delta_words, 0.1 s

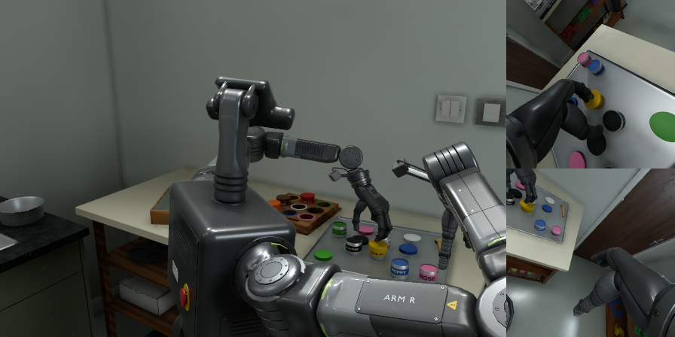R 383 415 783, 0 100 0, 75 0 66, 96, tips 15 -12 123, 21 106 124, 4 106 125, -13 107 122, -28 104 102. L 324 573 1216, -9 99 9, -71 -13 69, 58, tips 15 -10 124, 23 -83 125, 6 -83 125, -10 -40 66, -21 -39 60. Base. Camera 646, 0 29 96, 100 1 0

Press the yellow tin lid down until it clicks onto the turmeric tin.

R right 0 tipaway 0 L down 11 open 1t500500500i500500500m500500500r500500500l500500500 B500500500
